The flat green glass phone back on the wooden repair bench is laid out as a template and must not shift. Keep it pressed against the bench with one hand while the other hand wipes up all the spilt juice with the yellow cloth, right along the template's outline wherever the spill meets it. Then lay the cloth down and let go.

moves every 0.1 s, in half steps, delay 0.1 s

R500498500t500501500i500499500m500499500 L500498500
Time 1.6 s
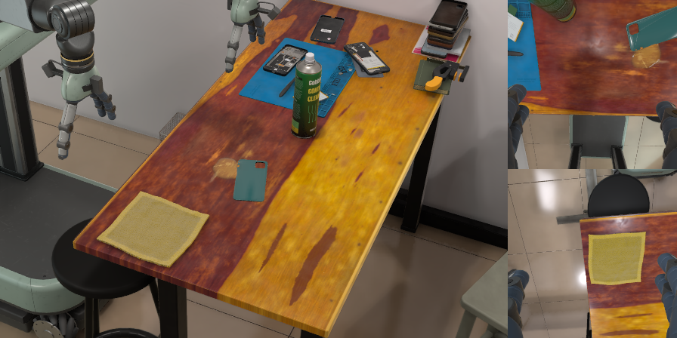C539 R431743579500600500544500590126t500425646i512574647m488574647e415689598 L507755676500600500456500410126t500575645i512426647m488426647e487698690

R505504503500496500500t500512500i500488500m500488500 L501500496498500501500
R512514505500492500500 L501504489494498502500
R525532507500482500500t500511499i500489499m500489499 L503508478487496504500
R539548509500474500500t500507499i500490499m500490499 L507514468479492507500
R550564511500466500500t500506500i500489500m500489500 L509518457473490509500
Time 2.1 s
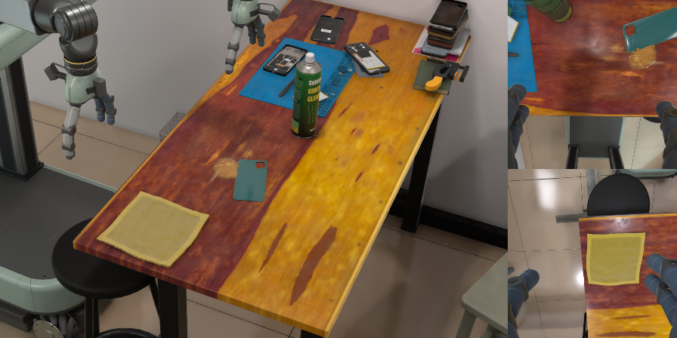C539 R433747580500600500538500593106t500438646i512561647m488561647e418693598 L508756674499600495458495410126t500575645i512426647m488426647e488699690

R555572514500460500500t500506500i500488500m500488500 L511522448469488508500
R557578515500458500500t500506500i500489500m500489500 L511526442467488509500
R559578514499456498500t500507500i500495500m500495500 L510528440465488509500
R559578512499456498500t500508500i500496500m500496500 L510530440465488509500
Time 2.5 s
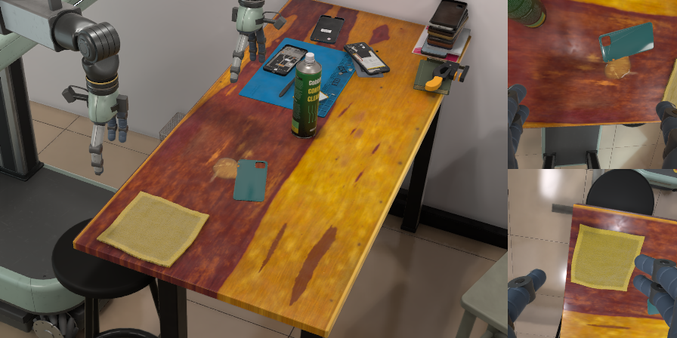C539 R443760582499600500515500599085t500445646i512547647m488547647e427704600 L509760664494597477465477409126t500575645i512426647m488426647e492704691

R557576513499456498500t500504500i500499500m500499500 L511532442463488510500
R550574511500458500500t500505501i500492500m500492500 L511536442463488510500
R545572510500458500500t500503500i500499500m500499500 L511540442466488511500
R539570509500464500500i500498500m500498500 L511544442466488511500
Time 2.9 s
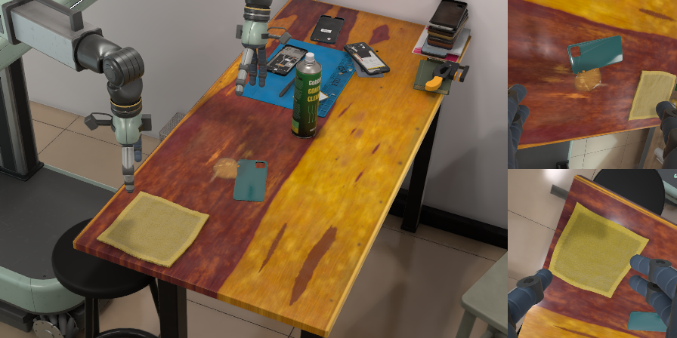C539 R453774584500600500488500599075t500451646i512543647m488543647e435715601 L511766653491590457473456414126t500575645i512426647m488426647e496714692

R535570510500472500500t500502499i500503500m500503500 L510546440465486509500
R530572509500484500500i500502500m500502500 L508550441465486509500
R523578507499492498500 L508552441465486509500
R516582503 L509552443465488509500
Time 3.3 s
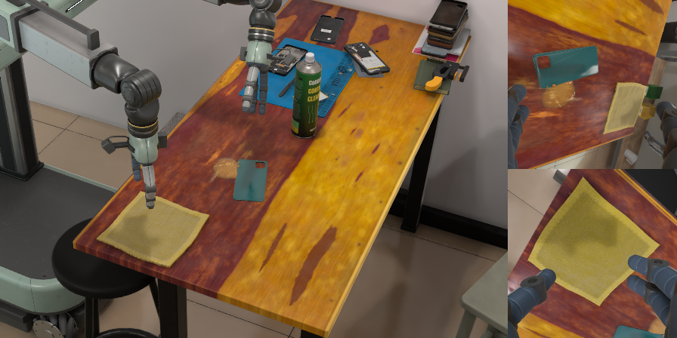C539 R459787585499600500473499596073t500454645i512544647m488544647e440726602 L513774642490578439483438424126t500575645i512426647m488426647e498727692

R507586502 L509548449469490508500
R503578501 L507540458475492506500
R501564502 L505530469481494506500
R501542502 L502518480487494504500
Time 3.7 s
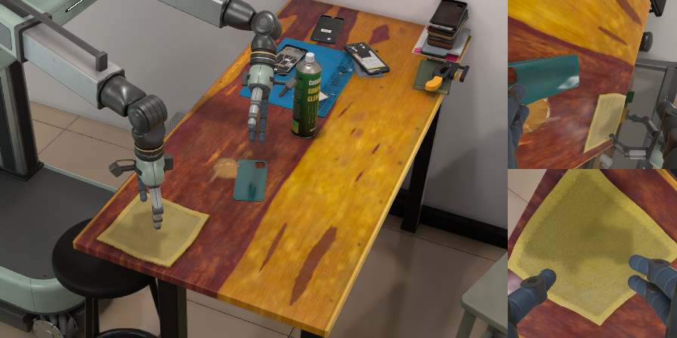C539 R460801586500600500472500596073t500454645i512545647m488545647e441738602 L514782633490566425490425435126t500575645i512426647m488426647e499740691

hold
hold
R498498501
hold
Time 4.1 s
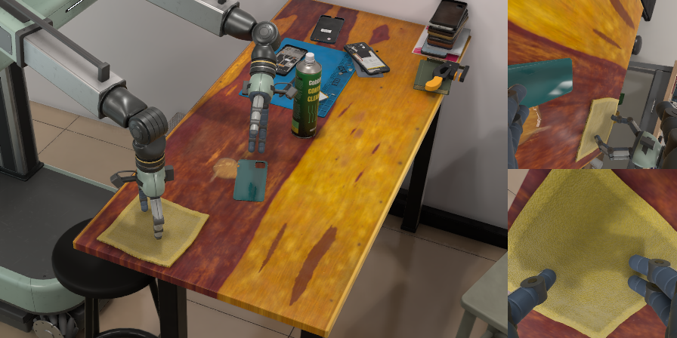C539 R460805586500600500472500596073t500454645i512545647m488545647e441740602 L515784631491562422493422438126t500575645i512426647m488426647e499742691

hold
L500498500
hold
R500496500 L499496498
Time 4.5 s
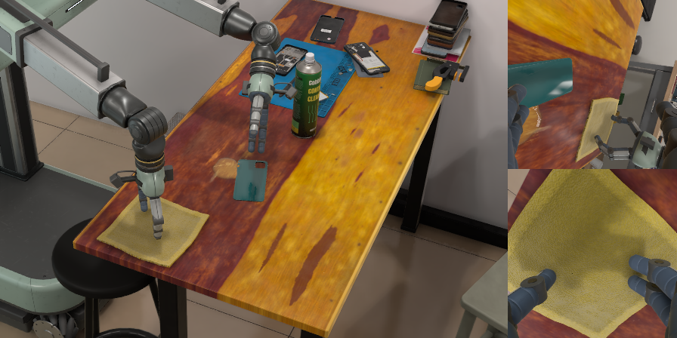C539 R460805586500600500472500596073t500454645i512545647m488545647e441740602 L515784631491562422493422438126t500575645i512426647m488426647e499742691

hold
L498496501
hold
hold
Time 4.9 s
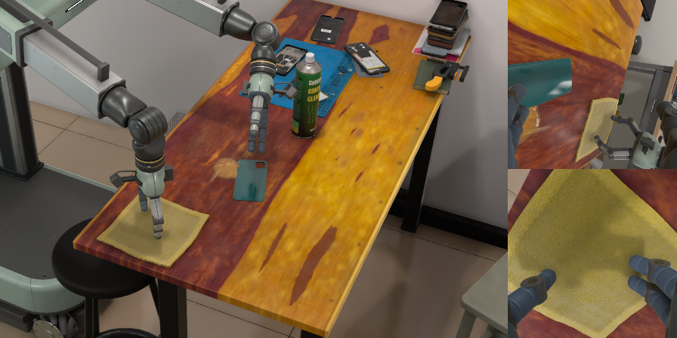C539 R460805586500600500472500596073t500454645i512545647m488545647e441740602 L514784630491562422493422438126t500575645i512426647m488426647e499742691

hold
hold
R499506503
R499512503
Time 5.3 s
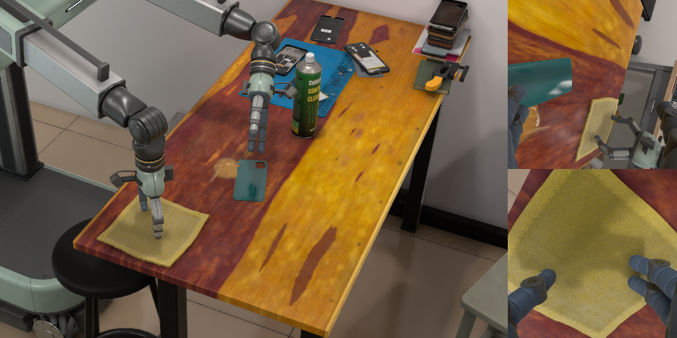C539 R460805586500600500472500596073t500454645i512545647m488545647e441740602 L514784630491562422493422438126t500575645i512426647m488426647e499742691

R500518500
R500518500
R500514500
R498508501
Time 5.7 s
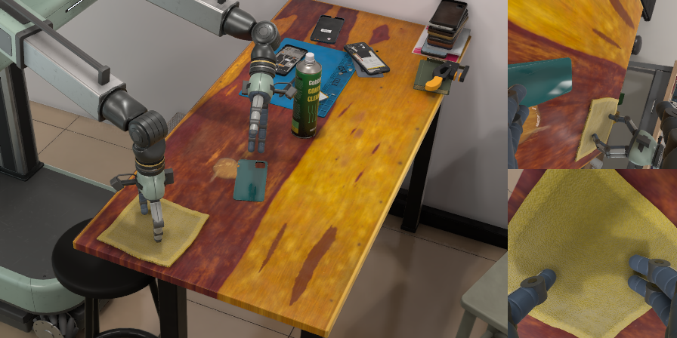C539 R460808586500600500472500596073t500454645i512545647m488545647e441743602 L514784630491562422493422438126t500575645i512426647m488426647e499742691

R500506500
hold
hold
R498502501
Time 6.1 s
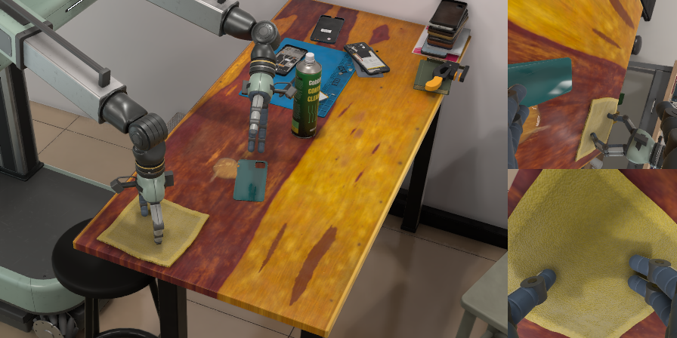C539 R460809586500600500472500596074t500454645i512545646m488545646e441743601 L514784631491562422493422438126t500575645i512426647m488426647e499742691

hold
Rt500505500i500495500m500495500
hold
R500504500t500506500i500495500m500495500
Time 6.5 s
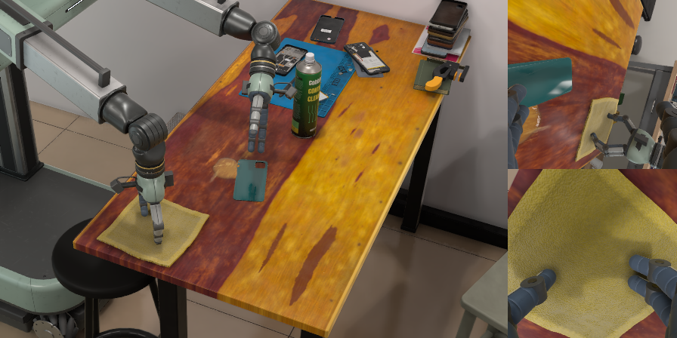C539 R460809586500600501472500596071t500455645i512544646m488544646e441743602 L514784631491562422493422438126t500575645i512426647m488426647e499742691

R500504500t500505500i500495500m500495500
Rt500505500i500495500m500495500
Rt500505500m500495500
R500502500t500505500i500495500m500495500
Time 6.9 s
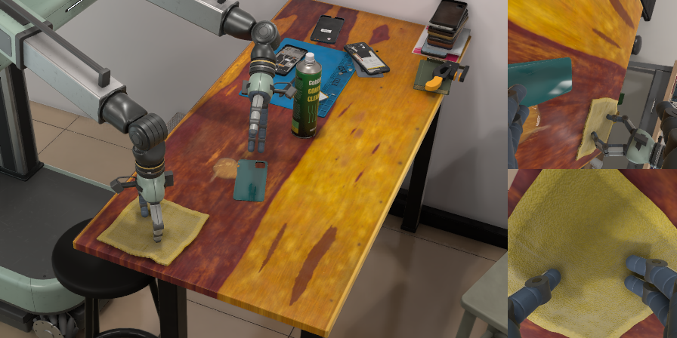C539 R460809586500600500472500596063t500460645i512540646m488540646e441743602 L514784631491562422493422438126t500575645i512426647m488426647e499742691

Rt500505500i500495500m500495500
Rt500505500m500495500
R500504500t500505500i500495500m500500501
Rm500501500
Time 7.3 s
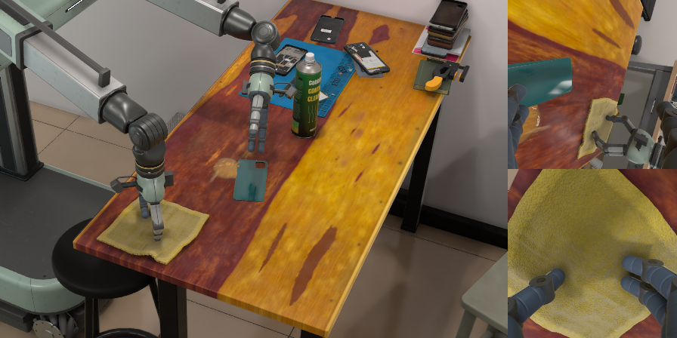C539 R460809586500600500472500596055t500465645i512537646m488536646e441743602 L514784631491562422493422438126t500575645i512426647m488426647e499742691

Rt500505500i500495500
hold
R499502503t500505500i500496500
Ri500496500
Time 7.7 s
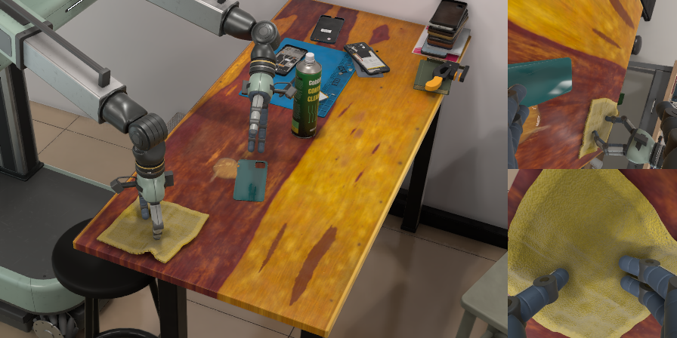C539 R460809586500600500472500596050t500468645i512534646m488537646e441743602 L514784631491562422493422438126t500575645i512426647m488426647e499742691

Rt500505500i500501500
R500504500
Rt500504500
Rt500504500
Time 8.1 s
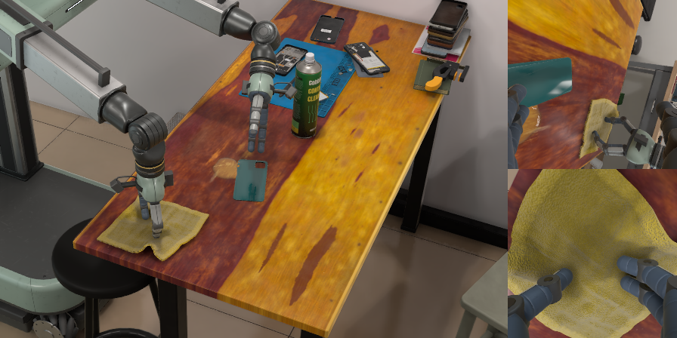C539 R460809586500600500472500596046t500472645i512533646m488537646e441743602 L514784631491562422493422438126t500575645i512426647m488426647e499742691

Rt500504501i500501501
Rt500504501
Rt500505500
R499504503t500506499
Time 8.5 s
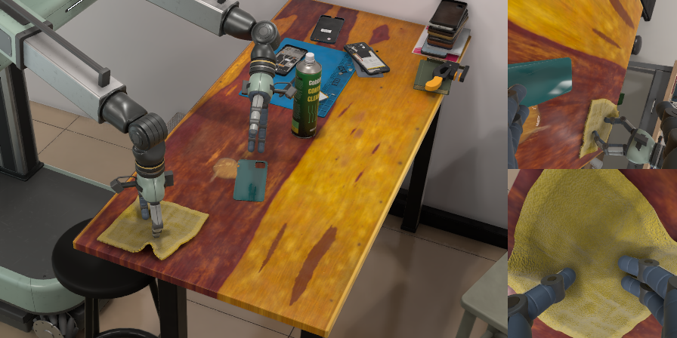C539 R460809586500600500472500596043t500475646i512534646m488537646e441743602 L514784631491562422493422438126t500575645i512426647m488426647e499742691

Rt500507499
R499502503
Rt500505500
Rt500504500
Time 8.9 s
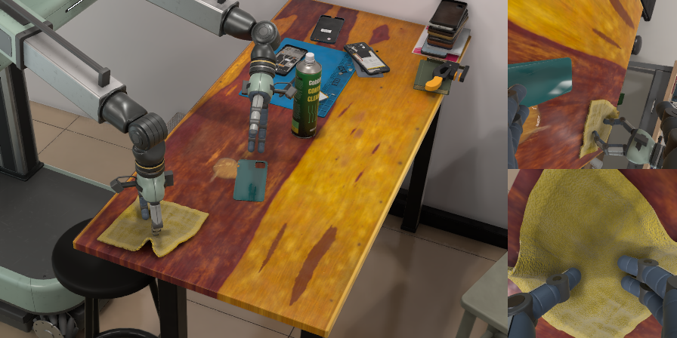C539 R460809586500600500472500596037t500481645i512533646m488537646e441743602 L514784631491562422493422438126t500575645i512426647m488426647e499742691

R501504502t500504500
Rt500504500 L500498500
Rt500504500
Rt500504500
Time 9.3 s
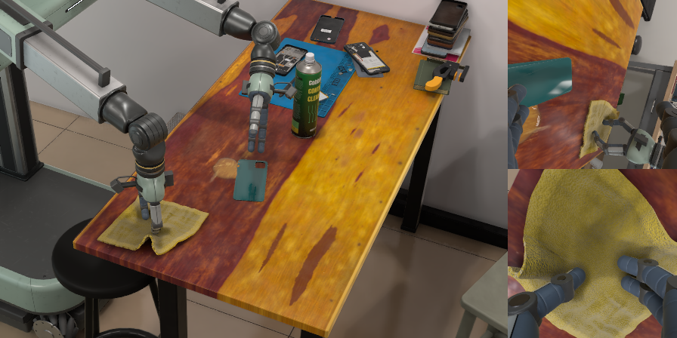C539 R460809586500600500472500596033t500485645i512533646m488537646e441743602 L514784630491562422493422438126t500575645i512426647m488426647e499742691

Rt500504500
Rt500504500
R498502501t500504500
Rt500505498i500495499m500495500
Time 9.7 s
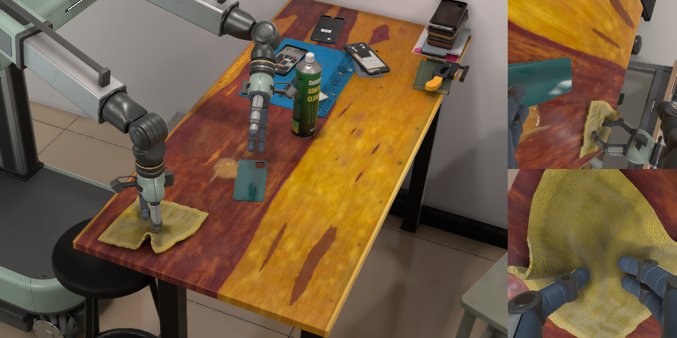C539 R460809586500600500472500596028t500490645i512533646m488537646e441743602 L514784630491562422493422438126t500575645i512426647m488426647e499742691

Rt500514492i500486497m500486498
R501504502t500522487i500478495m500478496
Rt500522487i500478495m500478495
Rt500515492i500484496m500484496
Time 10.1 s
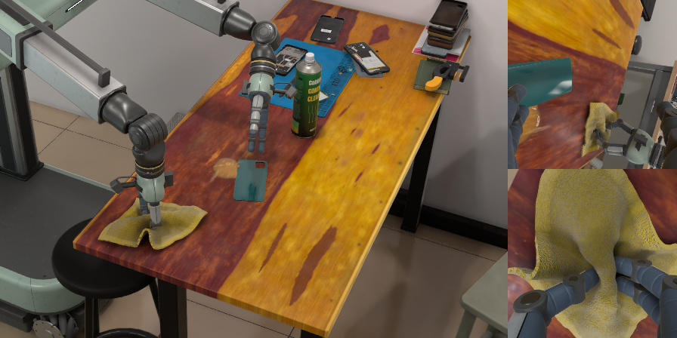C539 R460809586500600500472500596000t500505637i512520644m488523644e441744602 L514784630491562422493422438126t500575645i512426647m488426647e499742691

Rt500513494i500485496m500487497
R500502500t500513493i500484495
Rt500514492m500486496
Rt500514491i500483494m500485495
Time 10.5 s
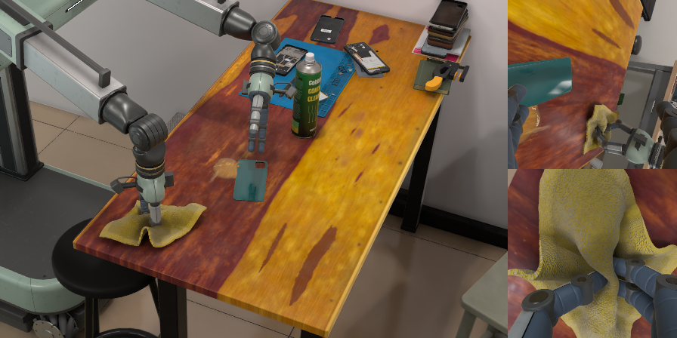C539 R460809586500600500472500596000t500506639i512520645m488521645e441744602 L514784630491562422493422438126t500575645i512426647m488426647e499742691

Ri500482494
Rt500514491
hold
hold
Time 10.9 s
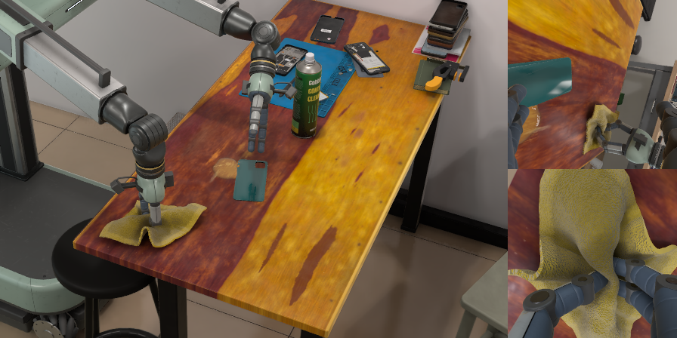C539 R460809586500600500472500596000t500507639i512520645m488521645e441744602 L514784630491562422493422438126t500575645i512426647m488426647e499742691

Rt500515491
hold
Rm500484495
Rt500515490i500481493
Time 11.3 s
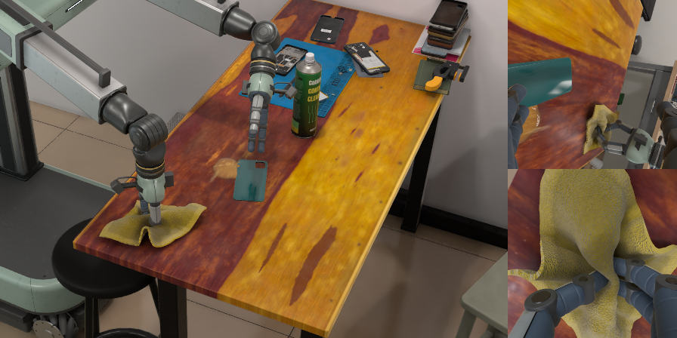C539 R460809586500600500472500596000t500507639i512521645m488522645e441744602 L514784630491562422493422438126t500575645i512426647m488426647e499742691

hold
R499500503i500480493m500483494 L499502498
R501488504 L500512494
R504468507501500497500 L499526485500502500500
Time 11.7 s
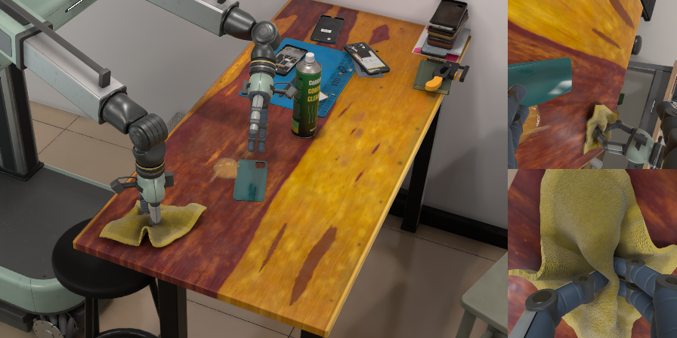C539 R460809586500600500472500596000t500507640i512521645m488522645e441743602 L514784630491562422493422438126t500575645i512426647m488426647e499742690

R510440511501500496500t500516489 L498538482
R516414516502500493500 L498542482
R524400524501500491500m500482494 L498538488
R535398535503500491500 L499532496
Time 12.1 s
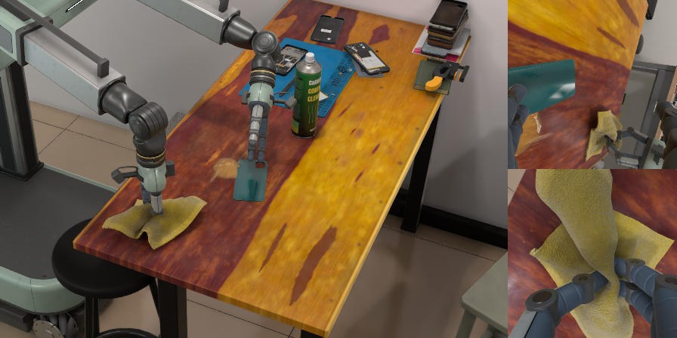C539 R462799588503600501472500596000t500507640i512521646m488522645e441733604 L514791627490562422492422438126t500575645i512426647m488426647e500748688

R553416552505500488500 L500526500
R568438566505500488500i500479493 L500520500
R580466577504500486500 L500516500
R583484580505500488500i500479492 L500514500
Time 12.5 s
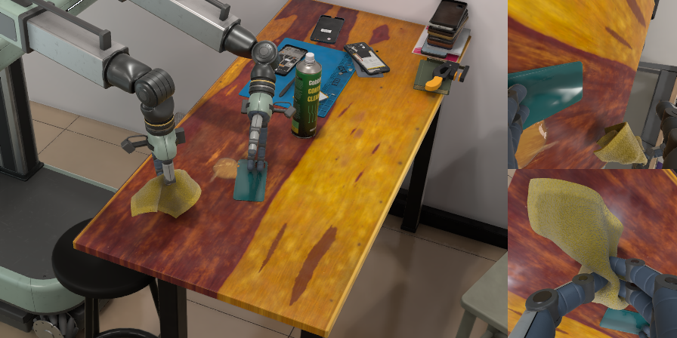C539 R472785597510599503472500596000t500507640i512520646m488522646e447723611 L514795627490562422492422438126t500575645i512427647m488427647e500752687

R585496582505500488500m500482493
R588502583505500488500 Li500497499m500497499
R588504583505500488500t500517488 Li500495498m500495498
R588506583505500488500 Li500494498m500494498
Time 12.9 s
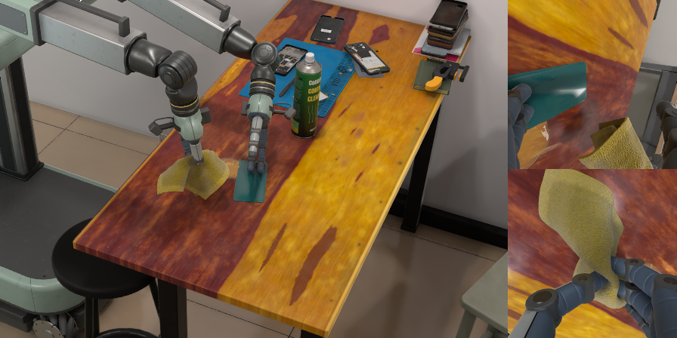C539 R487784611517598505472500596000t500507640i512520646m488521646e456724622 L514796627490563423492422438126t500575645i512430648m488430648e500752687

R585518580503500489500 Li500493497m500493497
R576536572503500489500 Li500492497m500492497
R552560550 Li500491497m500491497
R527576525 Li500491497m500491497
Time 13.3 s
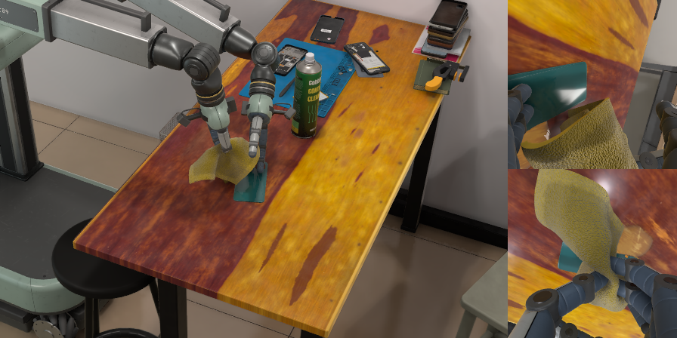C539 R501789625523597507472500596000t500507640i512520646m488521646e465729632 L514796627490563423492422438126t500575646i512430648m488430648e500752687

R509580508 Li500490496m500490496
R503572501 L498510501
R500558500 Li500489495m500489495
R500546500
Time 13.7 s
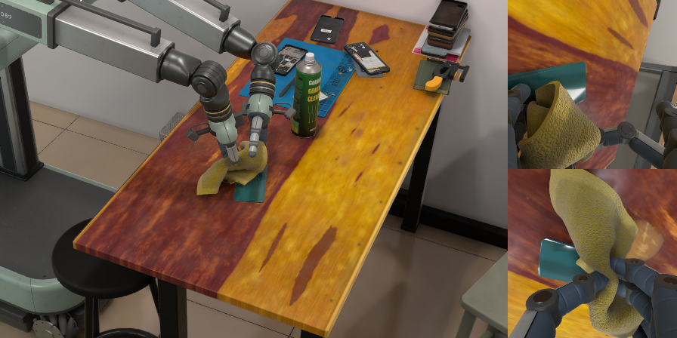C539 R503802627524597507472499596000t500507640i512520646m488521646e466740632 L514796627490563423492422438126t500575646i512429648m488429648e500752687

R500528500 Li500489495m500488495
Li500489495
Li500489495m500489495
Lm500489495
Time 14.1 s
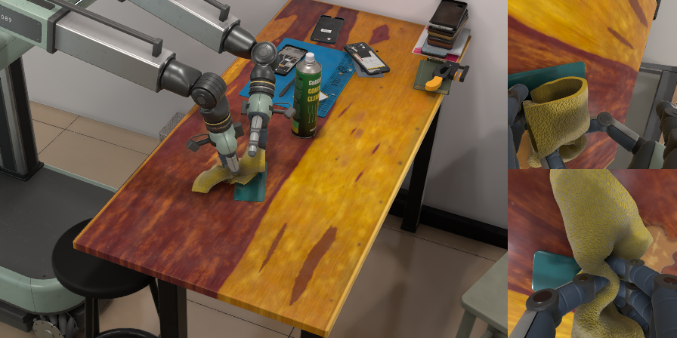C539 R503806627524597507472500596000t500507640i512520646m488521646e466743632 L514795627490563423492422438126t500575646i512427647m488427647e500751687

hold
Li500489495
Lm500489495
hold
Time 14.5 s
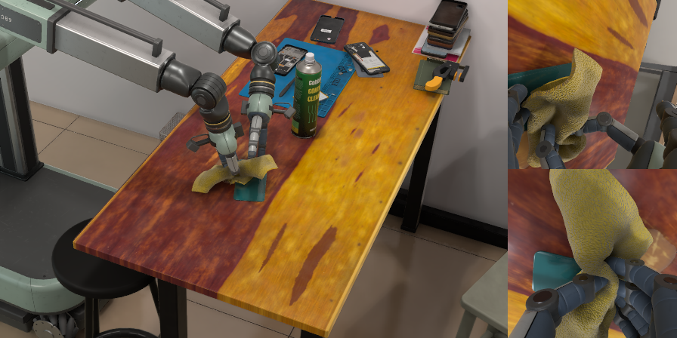C539 R503806627524597508472499596000t500507640i512520646m488521646e466743632 L514795627490563423492422437126t500575645i512427647m488427647e500751687

Lm500489494
Lm500488494
R501502504
R504502520 Li500489495
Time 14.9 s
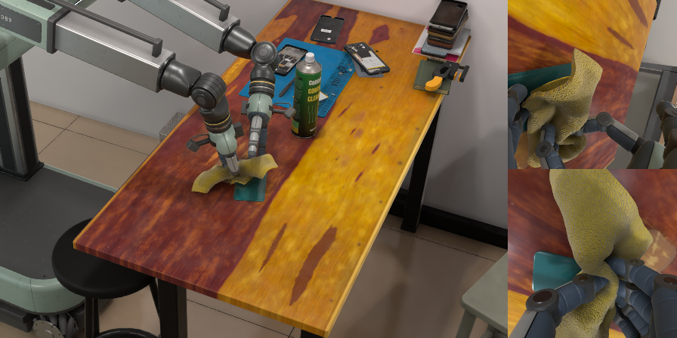C539 R503806627524597508472499596000t500507640i512520646m488521646e466743632 L514795627490563423492422437126t500575645i512426647m488426646e500751687

R508500537
R510500551503500501500
R512500555
R510500556 Li500489495
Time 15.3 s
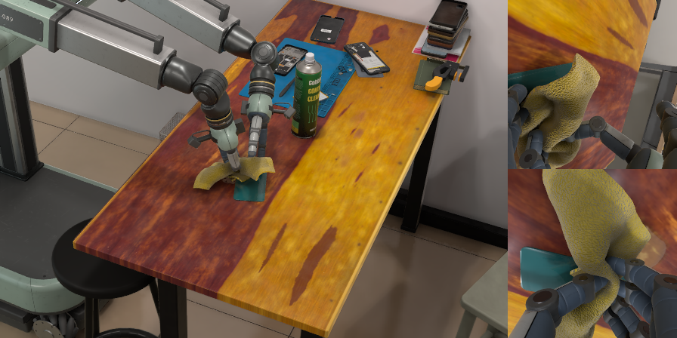C539 R504806633524597508472499596000t500507640i512520646m488521646e467743638 L514795627490563423492422437126t500575645i512426647m488426646e500751687

R507500553500500500500
R502500552
R497500541 Lm500489496
R490500514
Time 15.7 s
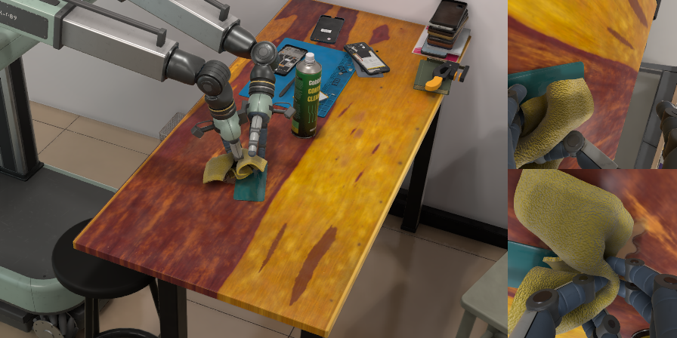C539 R505806642524597508472499596000t500507640i512520646m488521646e467743646 L514795627490563423492422437126t500575645i512426646m488425646e500751687

R488500481 Lm500490496
R488500458
R493502447 Lm500490495
R494502443 Li500491496
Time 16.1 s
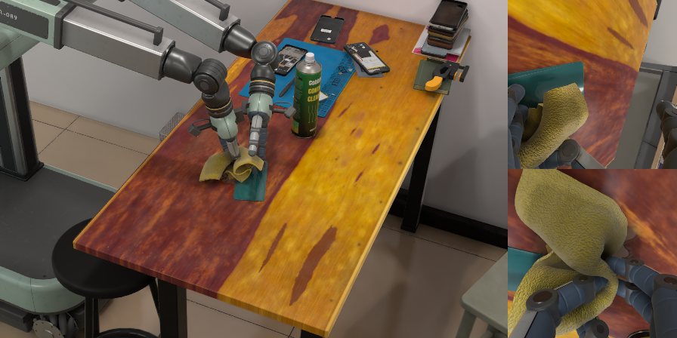C539 R503806640524597508472499596000t500507640i512520646m488521646e465743642 L514795627490563423492423437126t500575645i512425646m488425647e500751687

R495502441 Lm500491495
R496500442 Li500492496
R496500442
R495502445
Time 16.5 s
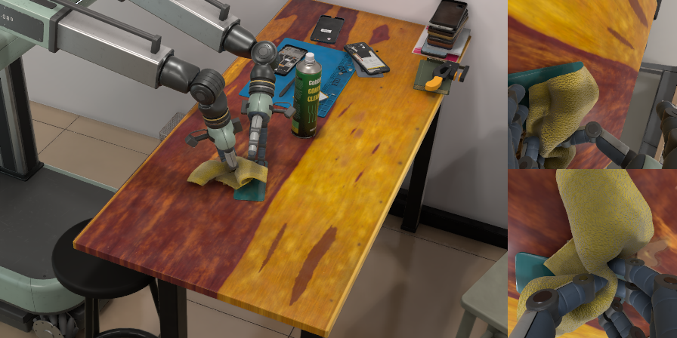C539 R502807630524597508472498596000t500507640i512520646m488521646e465743633 L514795627491563423492423437126t500575645i512425646m488425646e500751687

R490502449 Li500492497
R479502469
R472500492 Lm500492496
R479500526 Li500493497
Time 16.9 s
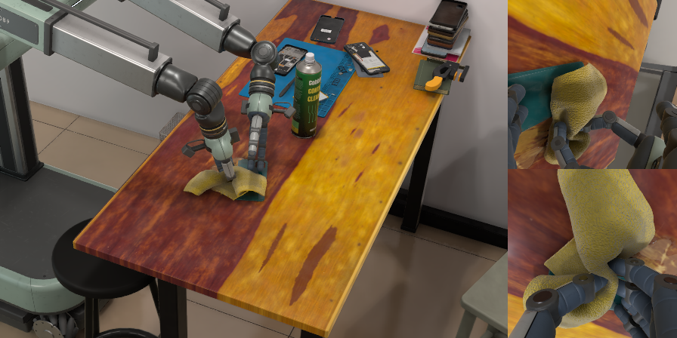C539 R500807622524597508472498596000t500507640i512520646m488521646e462744628 L514795627491563423492423437126t500575645i512425647m488425646e499751687

R492500553 Lm500493497
R504502570
R508502575 Li500493496
R508500577 Lm500494497
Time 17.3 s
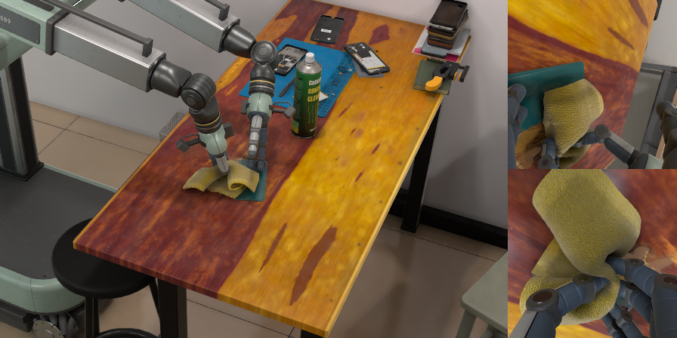C539 R498807631524597508472499596000t500507640i512520646m488521646e461744637 L514795627491564423492423437126t500575645i512425647m488425646e499751687

R508500577
R508500575 Lm500494498
R506502570
R488500546
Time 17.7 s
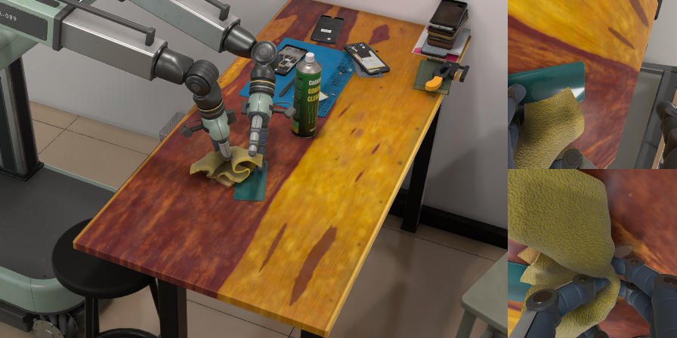C539 R499807644524597508472499596000t500507640i512520646m488521646e462743648 L514795627490564423492423437126t500575645i512425646m488425646e500751687

R471500516 Li500494498m500494498
R470502478
R479502448
R490502430 Li500495498m500494497
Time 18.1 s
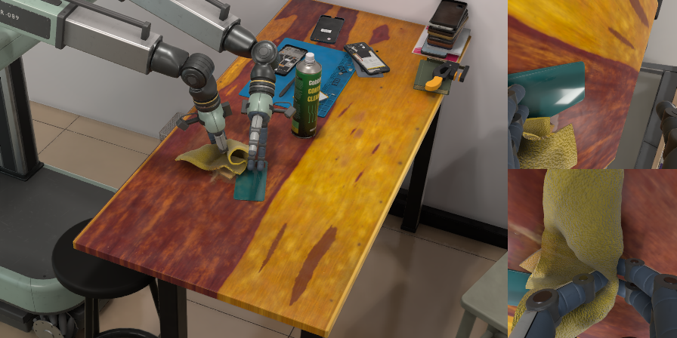C539 R495807646524597508472499596000t500507640i512520646m488521646e457744648 L514795627490564424492423437126t500575645i512425646m488425647e500751687

R494502424
R494502424
R495502426 Lm500495497
R493502427 Li500495498
